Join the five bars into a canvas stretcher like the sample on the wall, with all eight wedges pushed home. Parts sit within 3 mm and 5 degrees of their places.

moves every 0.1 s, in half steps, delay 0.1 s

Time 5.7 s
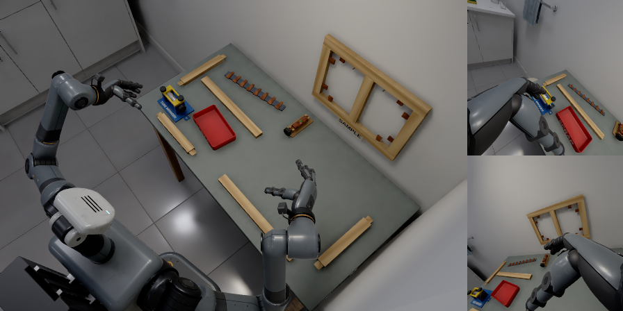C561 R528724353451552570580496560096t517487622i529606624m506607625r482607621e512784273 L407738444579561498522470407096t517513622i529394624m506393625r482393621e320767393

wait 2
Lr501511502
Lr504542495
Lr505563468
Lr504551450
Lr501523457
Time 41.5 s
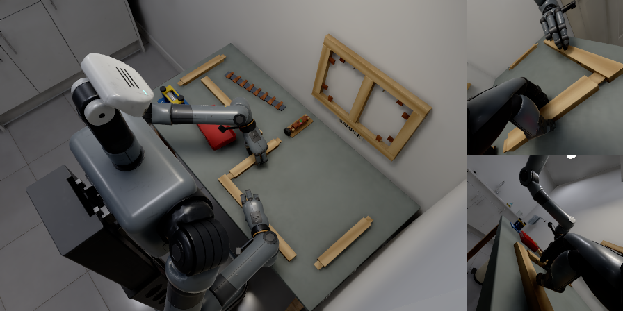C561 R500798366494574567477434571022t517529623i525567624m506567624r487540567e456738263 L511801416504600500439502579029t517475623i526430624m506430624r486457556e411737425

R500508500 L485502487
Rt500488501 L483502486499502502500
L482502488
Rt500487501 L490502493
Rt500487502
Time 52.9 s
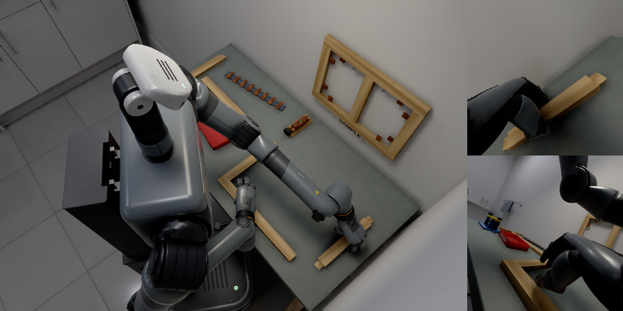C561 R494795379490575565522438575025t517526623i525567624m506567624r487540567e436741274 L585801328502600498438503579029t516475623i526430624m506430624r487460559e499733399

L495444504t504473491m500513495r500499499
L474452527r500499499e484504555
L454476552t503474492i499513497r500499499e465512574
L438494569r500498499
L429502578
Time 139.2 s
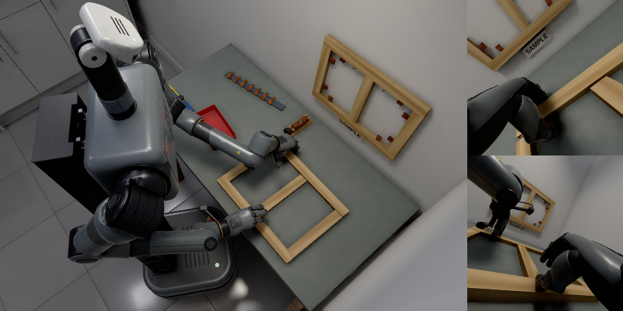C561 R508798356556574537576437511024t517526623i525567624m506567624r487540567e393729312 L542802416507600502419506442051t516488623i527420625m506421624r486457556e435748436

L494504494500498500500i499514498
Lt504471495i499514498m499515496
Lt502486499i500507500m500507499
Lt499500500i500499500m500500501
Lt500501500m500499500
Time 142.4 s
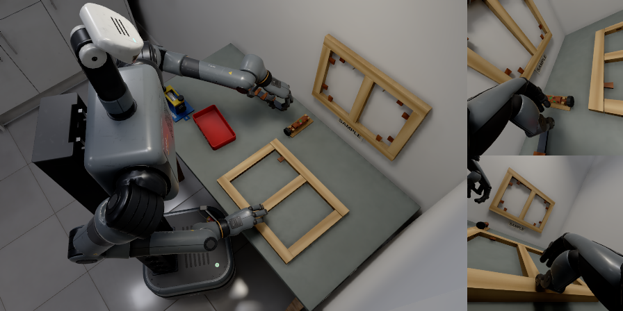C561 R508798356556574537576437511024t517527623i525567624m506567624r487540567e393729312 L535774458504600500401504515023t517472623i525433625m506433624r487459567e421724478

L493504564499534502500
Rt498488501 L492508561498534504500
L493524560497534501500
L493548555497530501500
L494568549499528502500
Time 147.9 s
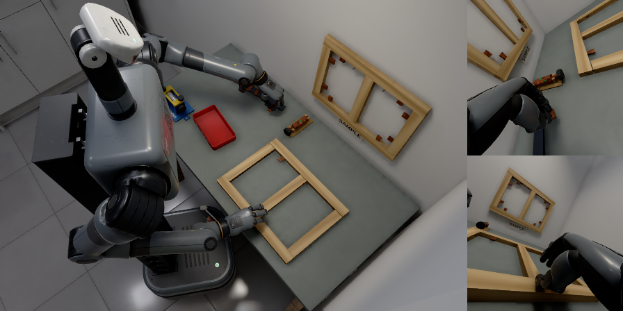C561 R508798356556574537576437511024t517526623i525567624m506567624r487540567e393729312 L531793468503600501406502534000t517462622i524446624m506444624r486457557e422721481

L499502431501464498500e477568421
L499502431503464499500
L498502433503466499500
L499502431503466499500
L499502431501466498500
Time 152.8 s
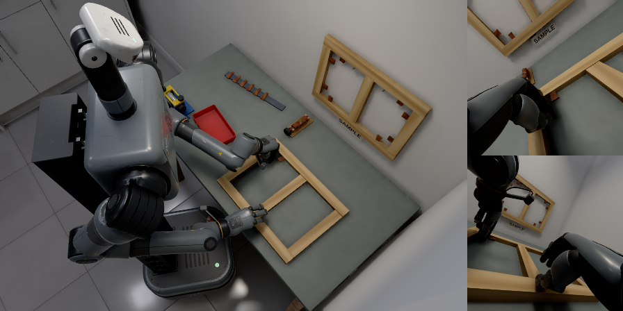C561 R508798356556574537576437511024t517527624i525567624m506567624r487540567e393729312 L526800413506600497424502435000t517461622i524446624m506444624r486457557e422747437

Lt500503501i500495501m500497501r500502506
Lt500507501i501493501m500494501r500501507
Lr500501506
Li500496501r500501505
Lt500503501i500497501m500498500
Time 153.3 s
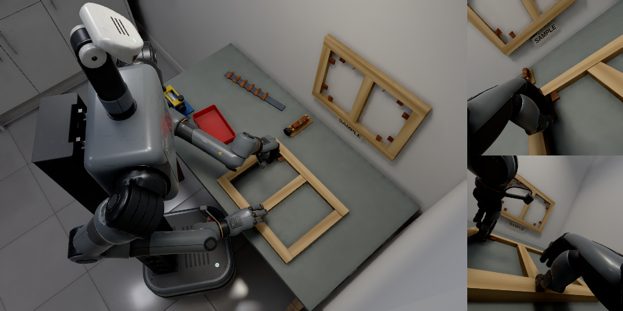C561 R508798356556574537576437511024t517527624i525567624m506567624r487540567e393729312 L526800413506600496425502434012t517467623i525439624m506438625r487459564e421747438

Lt500504500i500496500m500497500
Rt499487500 Lt500503500
hold
Rt498487501 L500498500t500502500i500498500m500498500
L500484500t500503500i500497500m500497500
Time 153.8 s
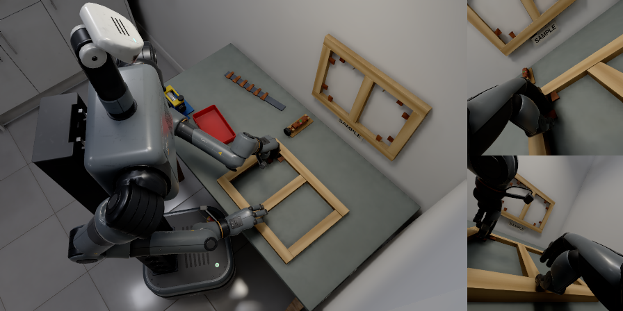C561 R508798356556574537576437511024t517526622i525567624m506567624r487540567e393729312 L526800413506600496425502434020t517471623i525435625m506435625r487460567e421747438

L500470500502502501500
L500468500502510501500t500508500i501493500m500493500
L499472502502518501500t500512500i501488500m500488500
Rt498488502 L499478502502526501500t500516500i501484500m500484500
L499482502502530501500t500518500i502483500m500483500e495488543
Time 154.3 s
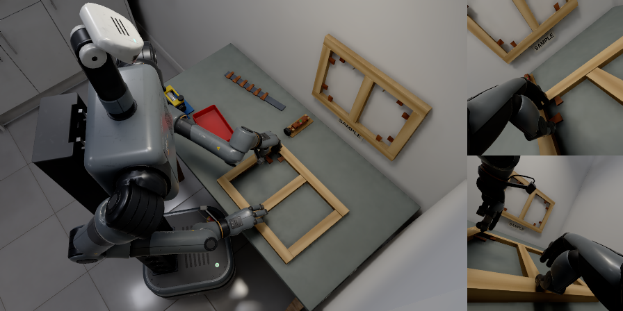C561 R508798356556574537576436511025t517526623i525567624m506567624r487540567e393729312 L525793414505600497419503442041t517482623i526424625m506424625r487460567e421747440

Rt498489502 L499488502499532502500t500517500i501484500m500484500
L501494503499534502500t500511500i501490500
L500498504502534501500
L498500504502534501500
L499502502502534501500
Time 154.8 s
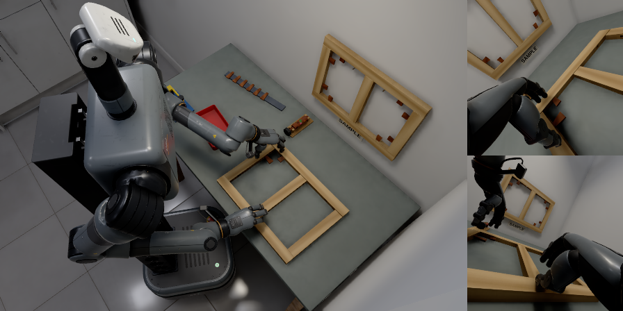C561 R508798356556574537576437511024t517527623i525567624m506567624r487540567e393729312 L525790414504600498404503471078t517501623i528406625m506406625r487460567e419743451

L501502503502534501500
L500500504500532500500
L498500504499532502500
L498502504501532503500e515472549
L500502504502534501500
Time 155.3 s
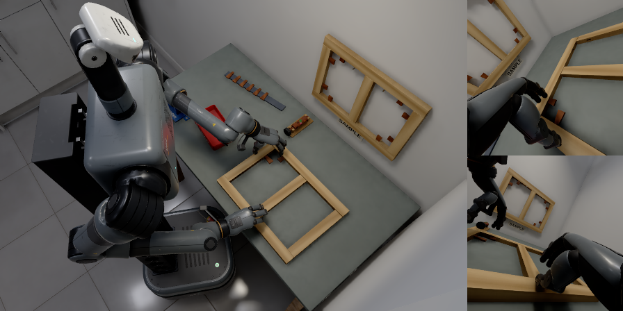C561 R508798356556574537576437511024t517527623i525567624m506567624r487540567e393729312 L524790415503600498400503503079t517501623i528406625m506406625r487460567e420738462

L500502504500534500500
L500500504499532502500
L498500504501534503500
Rt499487501 L499500502501534503500
L500502504501534503500
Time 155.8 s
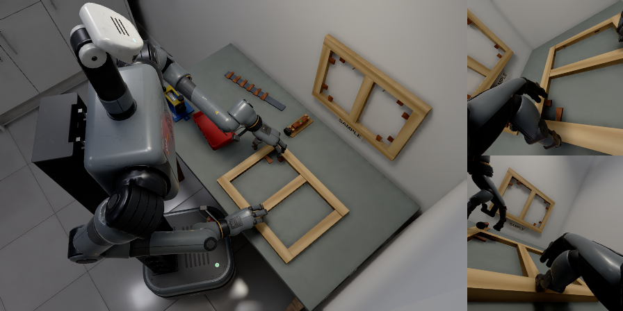C561 R508798356556574537576437511024t517527623i525567624m506567624r487540567e393729312 L524791416502600500406502535079t517501623i528406625m506406625r487460567e426729474

L500502504501534503500
L500502504499532502500
Rt498488501 L498504504499532502500
L498508504501534503500
L500512504501534503500
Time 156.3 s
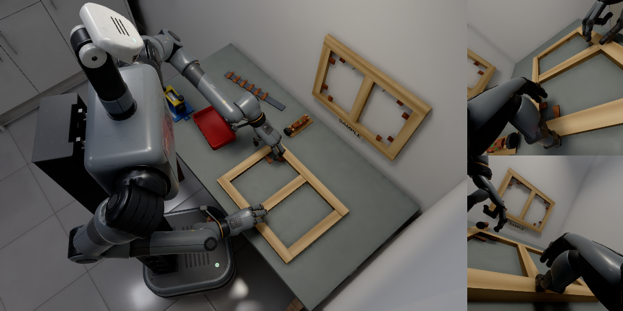C561 R508798356556574537576437511024t517526623i525567624m506567624r487540567e393729312 L523791416501600500422501563079t517501623i528406625m506406625r487460567e434719483

L500518504499532502500
L498518504499530502500e543466512
L498512504499520502500
hold
Rt498488502
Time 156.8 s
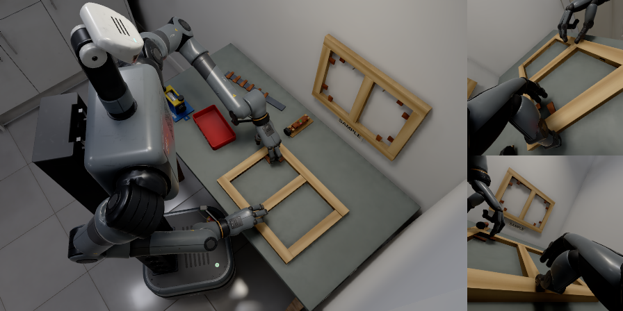C561 R508798356556574537577437511024t517526623i525567624m506567624r487540567e393729312 L523795417501600500440500580079t517501623i528406625m506406625r487460567e444710487

L501500498
hold
hold
hold
L500508496
L500516491
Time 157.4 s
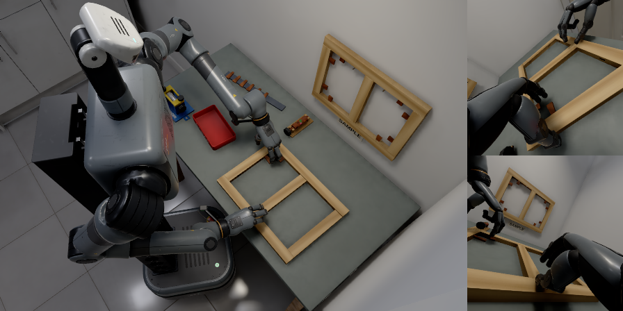C561 R508798356556574537576437511024t517527624i525567624m506567624r487540567e393729312 L523795417501600500440500580079t517501623i528406625m506406625r487460567e445710487

L501520494
L500520496503500499500
L499522497
L500520500500500500500t500497500i500502500m500502500
L502514501t500491500i499508500m500508500
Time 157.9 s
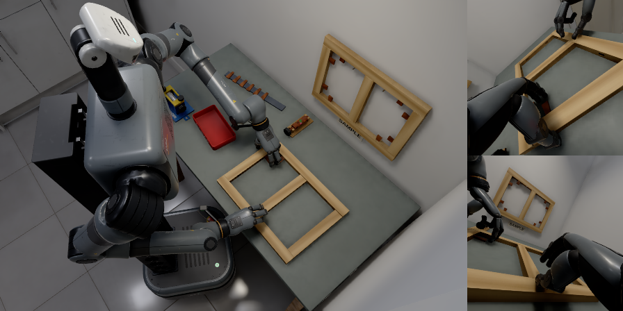C561 R508798356556574537576437511024t517527624i525567624m506567624r487540567e393729312 L522801415501600501440499580079t517501623i528406625m506406625r487460567e445714485

L502508501t500488500i499512500m500512500
Lt500488500i499511500m500512500
Rt498487501 L499502502t500501500i500499500m500512500
L498502504t500498500i500499500m500500499
L497502505t501486499i500505500m500503499r500499498
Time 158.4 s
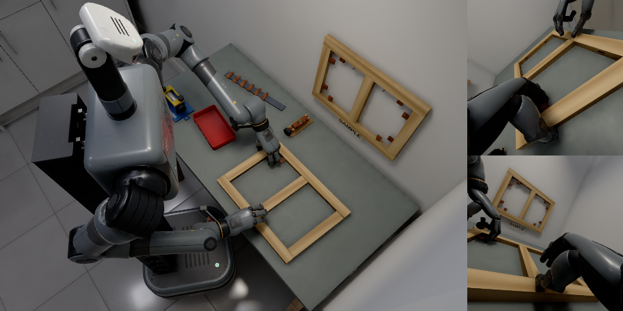C561 R508798356556574537576437511024t517527624i525567624m506567624r487540567e393729312 L522802416501600501440500580058t517492624i527415625m506420625r487460567e445714484

L496502507500500500500t502471496i499515499m500509497r500500497
L497502505t503465492i499518497m500516496r500500497
Lt503468493i499517498m500517496r500500497
Lt503464490i498522496m500522494r500500497
L500500500r500500497
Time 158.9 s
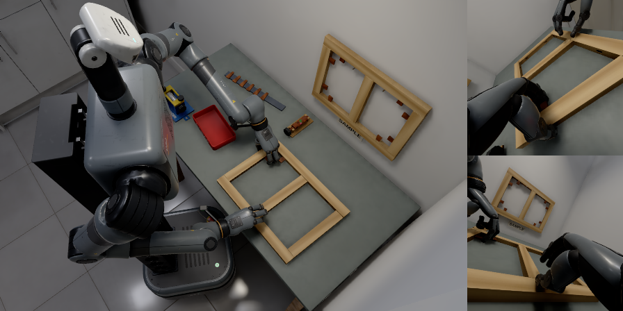C561 R508798356556574537576437511024t517527624i525567624m506567624r487540567e393729312 L522802417501600501440500580051t517485624i527418625m506418624r487460563e444714485

Lr500500497
Lt503465491i498520497m500521495r500500497
Lt503467491m500520495r500499497
Lt503468492i499518497m500519495
Lt503470493i499517498m500518496
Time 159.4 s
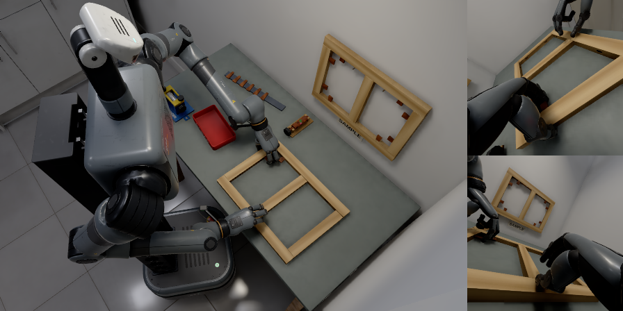C561 R508798356556574537576437511024t517526624i525567624m506567624r487540567e393729312 L522802417501600501440500580051t516486624i527419625m506419624r487459558e444714485

Lt502472494i499516498m500517496r500499499
Lt502473494i499515498
Rt498487500 Lm500516497r500499499
Lt502473495r500499499
hold
Lt502472494i499516498m500517496
Rt498488502
Lt503471494
Rt498489502 Lt503470494i499516498m500517496
Lt503469493
hold
Rt498489502
hold
Rt498489502
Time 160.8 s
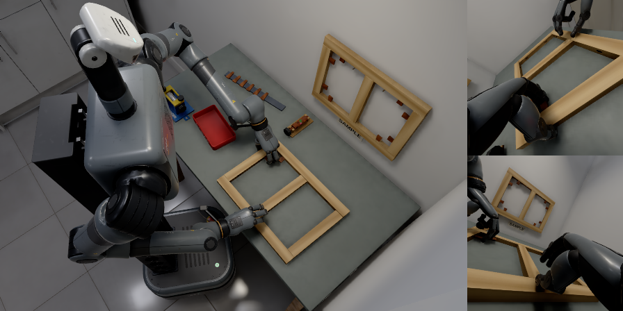C561 R508798356556574537576437511024t517527623i525567624m506567624r487540567e393729312 L522802417501600501440500580051t517486624i527419625m506419624r486457556e444714485

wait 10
Rt498488501
hold
hold
hold
hold
Rt497487501 Li499516498
Li499516498
Li499516498
Li499516498
Li499516498
Li499516498
Rt498488501 Li499516498
Lt501480497i499511499m500512498
Lt500495500i500503500m500503500
Lt500501500i500499500m500499500
L500502500500500500500t500501500i500499500m500499500
Lt500501500i500498500m500498500
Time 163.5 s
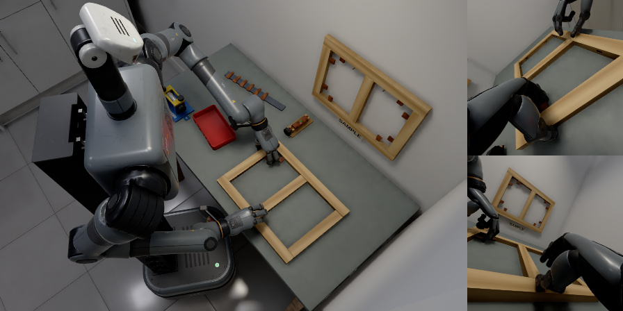C561 R508798356556574537576437511024t517527623i525567624m506567624r487540567e393729312 L522802417501600501440500580054t516488624i527418625m506418625r486457556e444714485

Lt500502500i500498500m500498500
Lt500507500i501493500m500493500r500501503
Lt500506500i501493500m500493500r500501505
Lt500503500i501493500m500493500r500501505
Li500498500m500495500r500501505
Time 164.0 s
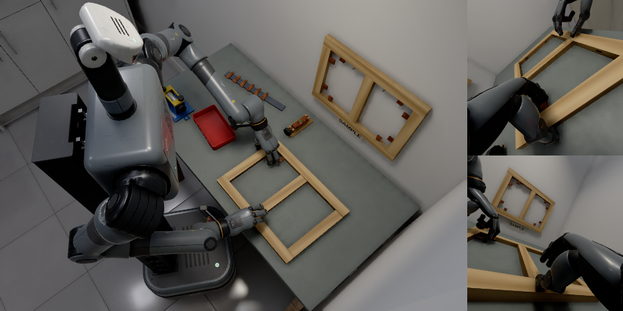C561 R508798356556574537576437511024t517527623i525567624m506567624r487540567e393729312 L522802417501600500440500580065t516494624i527412625m506413624r487458559e444714485

L502492501t500501500i500501500m500494500r500501505
L503464499i500502500r500501504
L503444506t500496500i500503500m500504500r500501503
L503452531500496500500t501490500i499507500m500512500
L504470559498494499500t501489500i499511500m500512500r500500501
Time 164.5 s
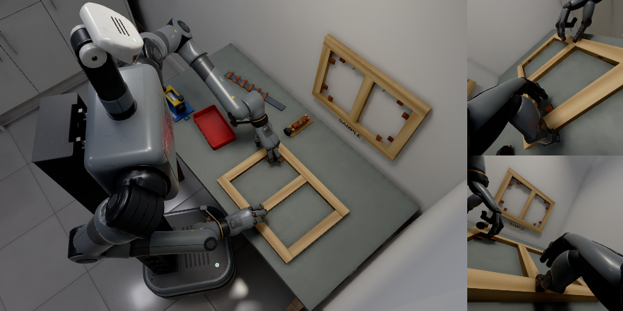C561 R508798356556574537576437511024t517526623i525567624m506567624r487540567e393729312 L522795417501600501440500580069t516495624i527411625m506407624r487460566e443710487

L504486582497492501500t500490500i499511500m500512500
L504496598499490502500t500491500i499511500m500512500
L506500603500490500500t500491500i499511500m500512500
L504502602498490499500t500492500i499506500m500505500
L505502600498490499500t500497500i500505500m500505500
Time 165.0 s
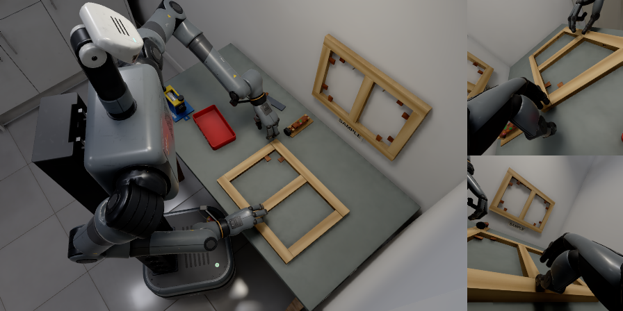C561 R508798356556574537576437511024t517526623i525567624m506567624r487540567e393729312 L523791440502600500434501575035t517479624i526428625m506427625r487460567e440696494

L505500600500490500500t500501500i500502500m500501500
Rt499488501 L505498600499490502500t500495498i500505499m500504499r500500499
L505500600499490502500t500499500i500501500m500501500r500500499
L504500598497490501500t500494499i500503499m500502499
Rt498488502 L504502598498490499500t501491498i500504499m500504499r500500497
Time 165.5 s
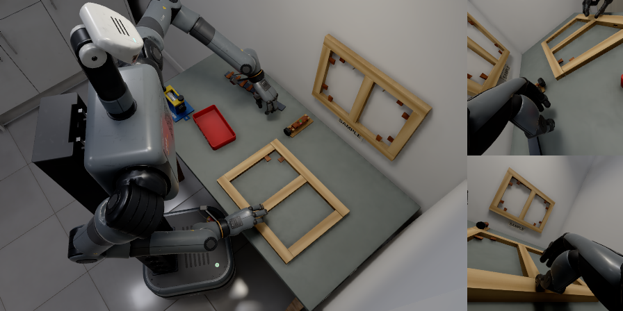C561 R508798356556574537576437511024t517526623i525567624m506567624r487540567e393729312 L524791469502600499427502568024t517473623i525434624m506432624r487460566e437689496

L506504590500492500500t500501500i500498500m500500501r500500501
L504510573500492500500m500499501
L501518539
L501520512
L502512501
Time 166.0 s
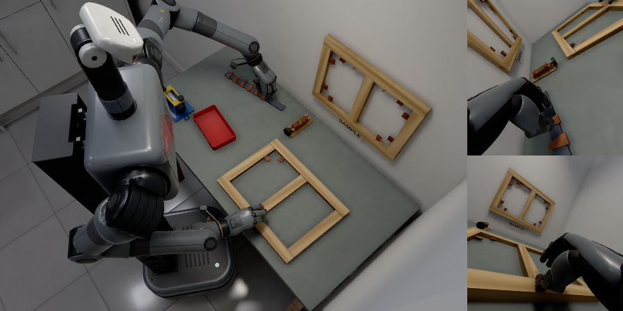C561 R508798356556574537576437511024t517527624i525567624m506567624r487540567e393729312 L525794490503600498422503562024t517473623i525433624m506433625r487460567e436694495

hold
hold
hold
hold
L502512501
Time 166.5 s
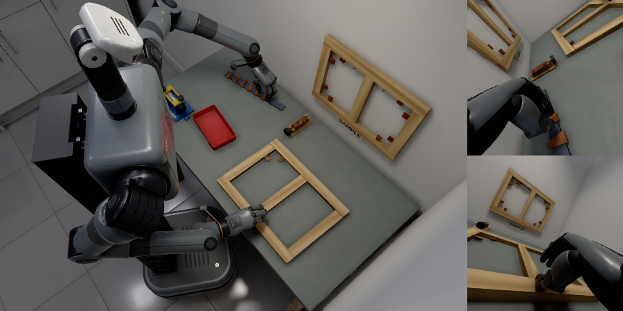C561 R508798356556574537576437511024t517527624i525567624m506567624r487540567e393729312 L525795490503600499422503562025t517474623i525432624m506433625r487460567e437695494

L503524504502498501500
L503524504
L502518501
L500514500
L500512500
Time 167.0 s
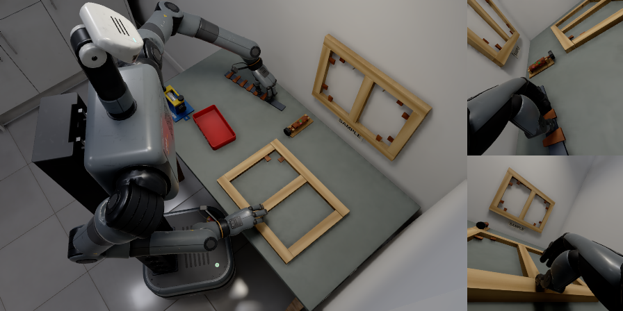C561 R508798356556574537577437511024t517527624i525567624m506567624r487540567e393729312 L525800491502600499421502561025t517474623i525432624m506433625r487460567e438698493

L502508501
hold
hold
L500500500
Lt500498500i500502500m500502500
Rt498487501 Lt500496500i500504500m500505500
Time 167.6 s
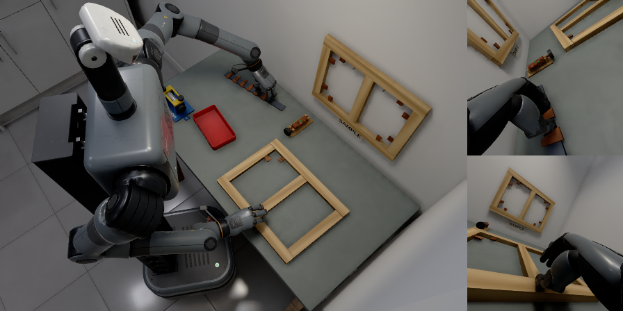C561 R508798356556574537576437511024t517527624i525567624m506567624r487540567e393729312 L525801491502600500421502561025t517474623i525432624m506433624r487460567e438699493

Li500504500
Lt500496500i500504500m500505500
Lt500497500i500504500m500505500
Lt500497500i500505500m500505500
Lt500497500i500505500m500505500
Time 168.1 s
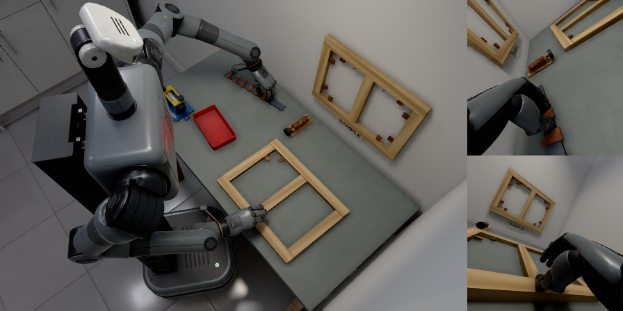C561 R508798356556574537576437511024t517527623i525567624m506567624r487540567e393729312 L525801491502600500421502561014t517469623i525438625m506440625r487460567e438699493

Lt500501500i500501500m500501500
Lt500496499i500501499m500501499r500500499
L500500500t500493498i500502499m500502498r500500497
hold
Li500503499m500503499r500500497
Lr500500497
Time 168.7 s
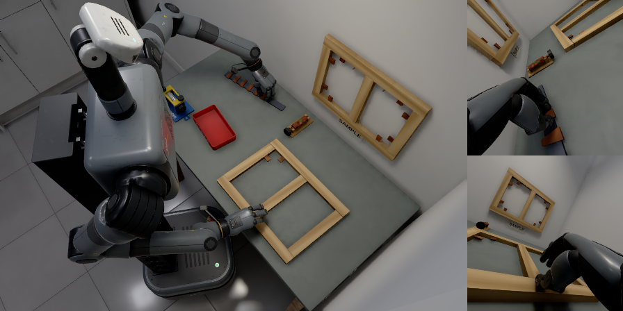C561 R508798356556574537576437511024t517526623i525567624m506567624r487540567e393729312 L525801491502600500421502561007t517465622i525441624m506443624r487460564e438699493

hold
Lr500499498
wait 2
L502502501
L502500501
hold
L503498499e504492502
L501496498t500498500i500501500m500501500r500500499
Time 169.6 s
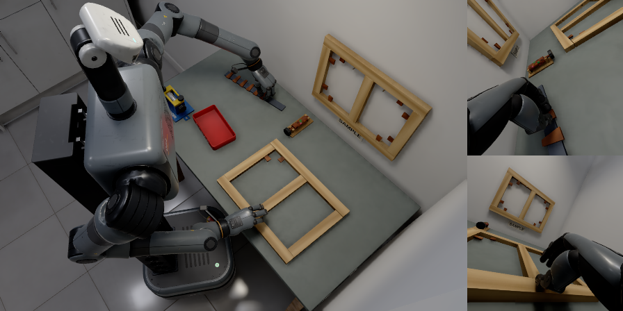C561 R508798356556574537576437511024t517526623i525567624m506567624r487540567e393729312 L525801491502600500421502561003t517463622i524443623m506445623r487459561e438699493

L501486498t500497500m500502500
L501476498t501496499i500502500m500502499r500499498
L502466501t501496499m500503499r500499498
L502462501t501496498r500499498
L500476500r500499498
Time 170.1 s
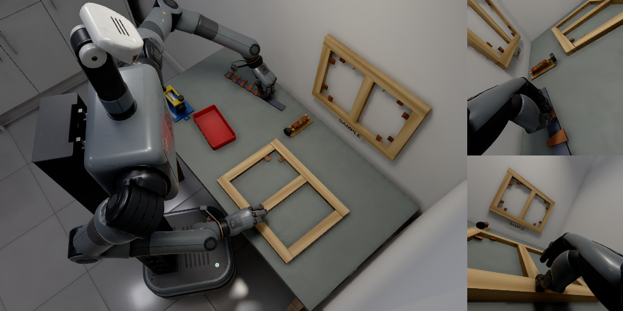C561 R508798356556574537576437511024t517526623i525567624m506567624r487540567e393729312 L525796491502600500421502561001t517462622i524444624m506444624r487458559e437694494

Li500501499m500503498
hold
hold
L503500499
Lt500496499e490514497
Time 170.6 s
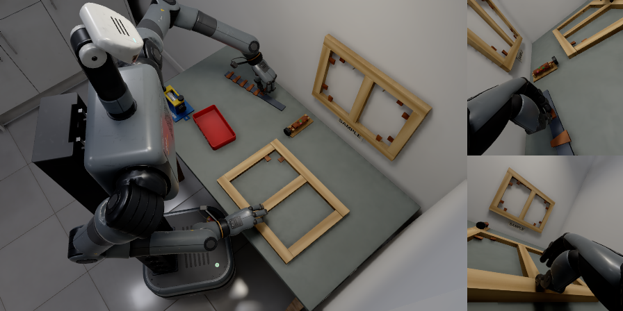C561 R508798356556574537576437511024t517526623i525567624m506567624r487540567e393729312 L525793491502600500421502561001t517462621i524445623m506444624r486457557e436692495

Le479532493
L501502498e472544489
Le470550484
L501500498e472554480
Rt498488500 L503500499e475558475
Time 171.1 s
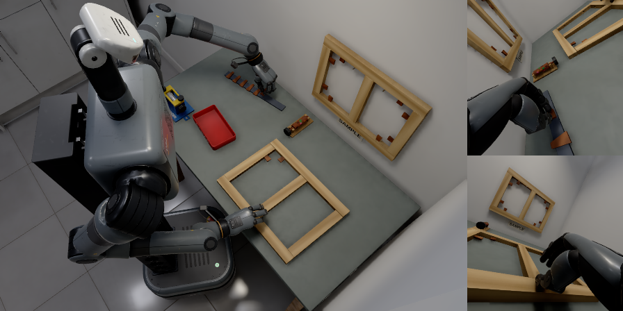C561 R508798356556574537576437511024t517526623i525567624m506567624r487540567e393729312 L525792491502600499421502561001t517462622i524446623m506444624r486457557e431701493

L504502497e479562471
Le483564464
L501500498e489566458
Rt499489502 L501500498502502501500e494564451
Le503562449
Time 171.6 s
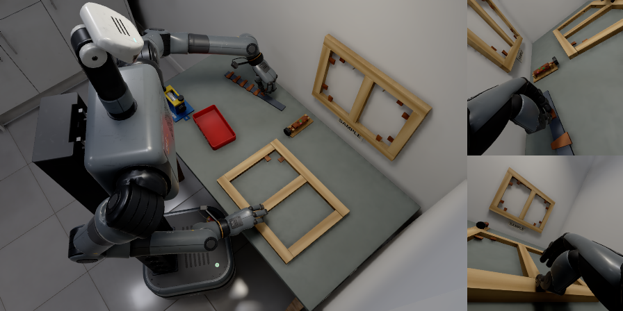C561 R508798356556574537576437511025t517526622i525567624m506567624r487540567e393729312 L525792491502600499421502561001t517462622i524446623m506444624r486457557e426718483

L504500497e509560446
L504500497500500500500e516558441
Le523552437
Rt498489502 L503500499e527542442
Le519524465
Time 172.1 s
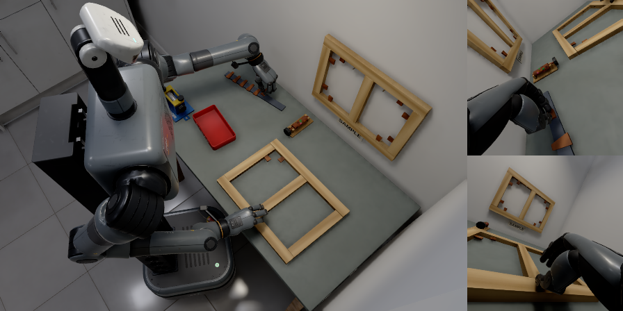C561 R508798356556574537576437511024t517526623i525567624m506567624r487540567e393729312 L525793491502600500421502561001t517462622i524446623m506444624r486457557e429734468

Rt498490502
hold
hold
L498460478500492500500
L492424455500484500500
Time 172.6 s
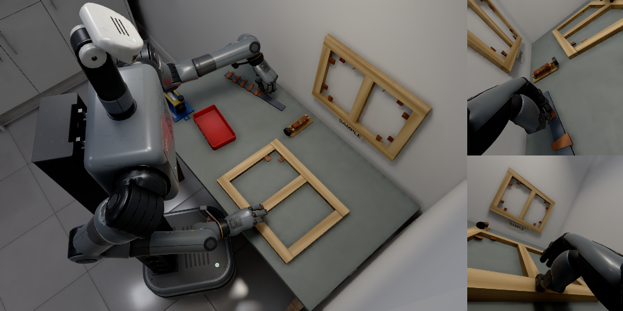C561 R508798356556574537576437511024t517527623i525567624m506567624r487540567e393729312 L525793491502600500421502561001t517462622i524445623m506444624r486457557e432737463

L488422441500480500500
L488438434500476500500
Rt498488501 L485464426500472500500
L483484418500470500500e456522435
L482494411500468500500e458522423
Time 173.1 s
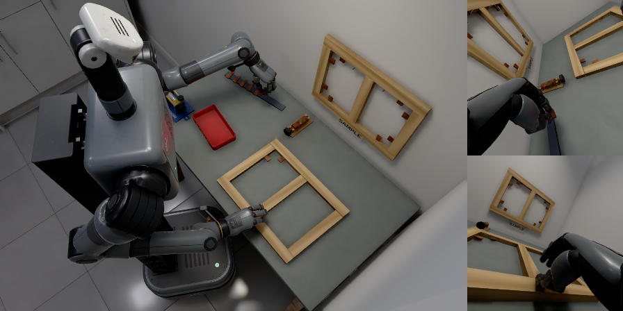C561 R508798356556574537576437511023t517527623i525567624m506567624r487540567e393729312 L521775476503600500410502544001t517462622i524446623m506444624r486457557e419741455

L483498409500468500500e460518419
L481500408500466500500e459512421
L481502410500466500500e451500444
L480502412500466500500e446488473
L480502412500466500500e451486481
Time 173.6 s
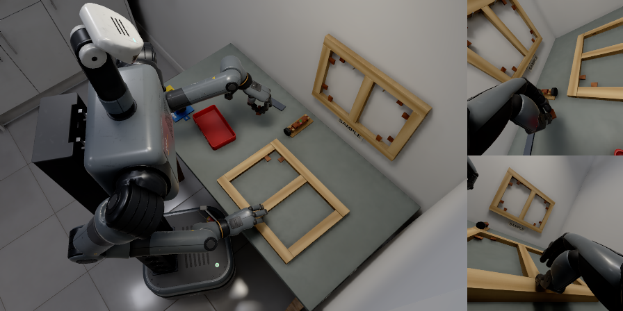C561 R508798356556574537576437511024t517527623i525567624m506567624r487540567e393729312 L516774451503600500401503513001t517462622i524445623m506444624r486457557e407745435

L480500412500466500500e461488472
L481500413500466500500e469490477
L481500413501466498500e480492491
L480502412501466498500e488496501
Rt498488502 L479502413500466500500e499502490
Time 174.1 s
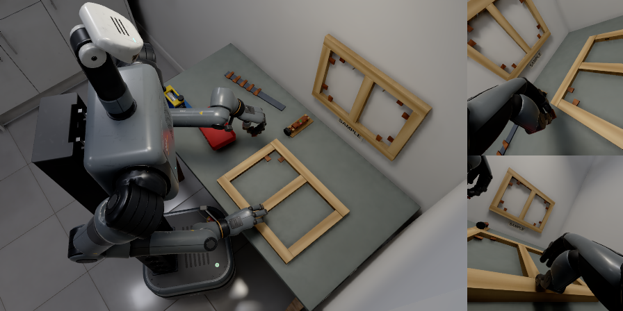C561 R508798356556574537576437511024t517527623i525567624m506567624r487540567e393729312 L510774426503600501402503481001t517462622i524445623m506444624r486457557e397742430

L482502415500466500500e511506488
L481508417500468500500e520510493
L483518422500470500500e528512499
L484540432500472500500e535512510
L487560441499476497500e533512506
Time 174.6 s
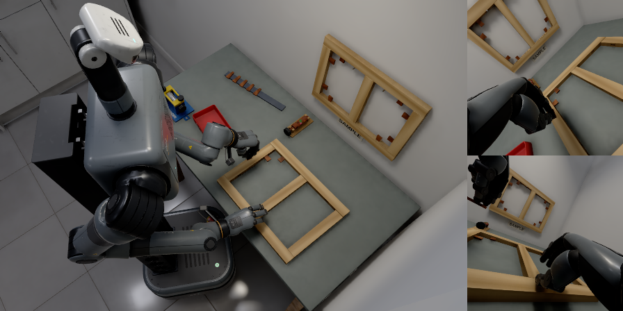C561 R508798356556574537576437511024t517527624i525567624m506567624r487540567e393729312 L504776402503600501412503452001t517462622i524446623m506444624r486457557e400743428

L488574450498480499500e530510503
Rt498487501 L491576459498484499500e530510498
L495562475500490500500e521506500
L499538490e517504507
L501518498e512502511
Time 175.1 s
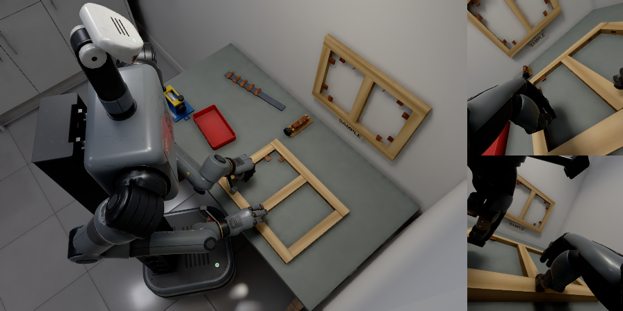C561 R508798356556574537577437511024t517527624i525567624m506567624r487540567e393729312 L501794390504600502422504438001t517462622i524445623m506444624r486457557e408746429

Le503500506
hold
Rt498487500
L501500498500498500500
hold
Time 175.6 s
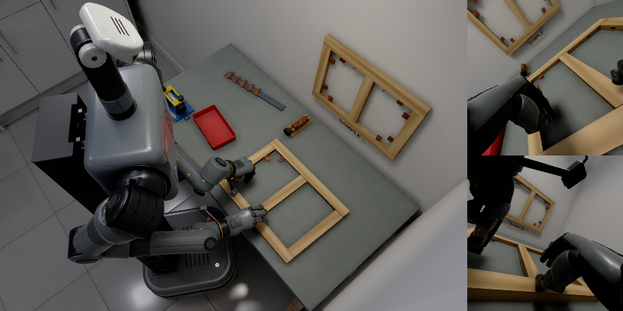C561 R508798356556574537576437511024t517527623i525567624m506567624r487540567e393729312 L501797389504600501422504437001t517462622i524445623m506444624r486457557e409746430

hold
hold
Rt498488502 L498506504497500501500
L496514507495498502500
L499518506
L500518504
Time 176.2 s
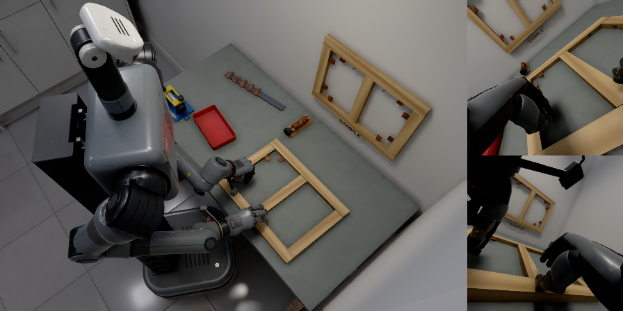C561 R508798356556574537576436511025t517526623i525567624m506567624r487540567e393729312 L501798390503600499423502436001t517462622i524445623m506444624r486457557e409746431

hold
L500504500
hold
Rt498489501
hold
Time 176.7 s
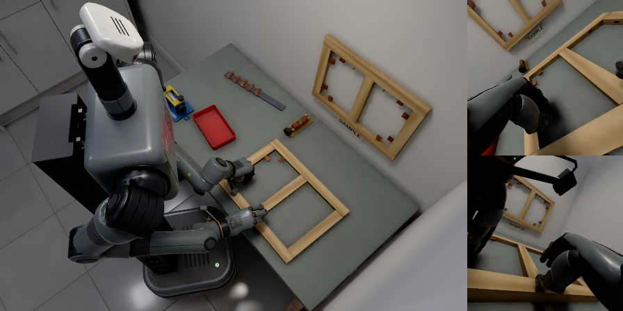C561 R508798356556574537576437511024t517526623i525567624m506567624r487540567e393729312 L501801390503600499423502436001t517462622i524445623m506444624r486457557e409746431

hold
Rt498489502 L499500502500502500500
L498502504498504499500
L498504504
L498504504
L498502504
L498500504
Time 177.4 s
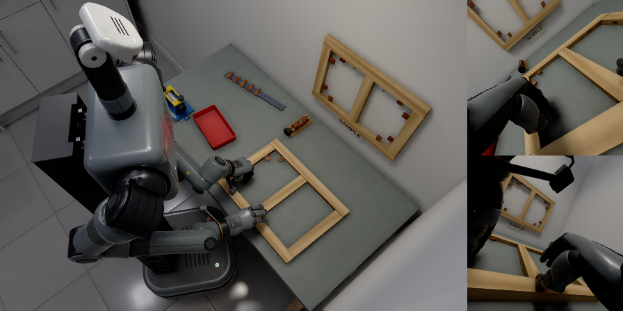C561 R508798356556574537576437511024t517527624i525567624m506567624r487540567e393729312 L500801391504600498422502438001t517462622i524445623m506444624r486457557e408746432

Rt498488501 L498500504496500498500
L497500505494500494500
L496498507494500494500
L497498505494500494500
L499500502
